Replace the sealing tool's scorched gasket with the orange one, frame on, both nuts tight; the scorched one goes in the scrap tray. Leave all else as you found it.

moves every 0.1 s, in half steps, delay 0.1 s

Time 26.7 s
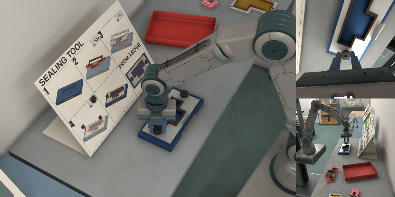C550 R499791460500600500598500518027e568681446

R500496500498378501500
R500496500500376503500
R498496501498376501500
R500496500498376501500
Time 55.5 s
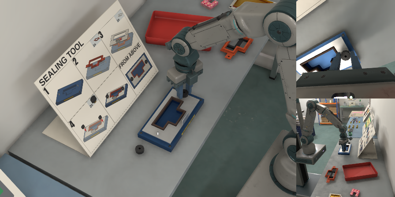C550 R521792498500600500572500570026e577680457

R502498499500376500500
R500498500498378501500
R500498500498378501500
R500498500500376503500
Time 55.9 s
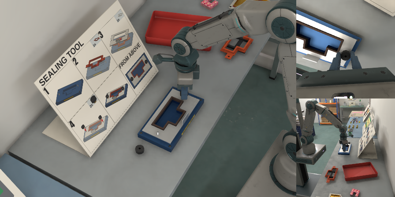C550 R521792498500600500491500600026e579681460

R500498500500376503500
R502498499498378501500
R502498499500378500500
R502498499501376502500e519504524
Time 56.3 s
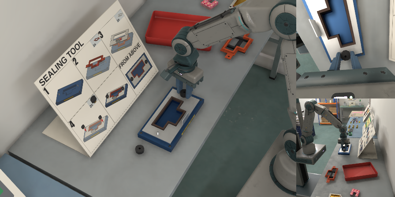C550 R521792498500600500416500555026e582681463

R500498500500376503500
R500498500498378501500
R500496500500394500514
R500498500500476500511
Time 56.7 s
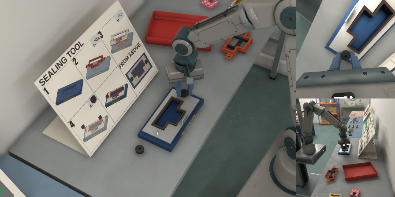C550 R521792498500600500408500462041e586682469

R502500499500566500500
R500500500500614500500
R500500500500624500500
R500500500500624500500
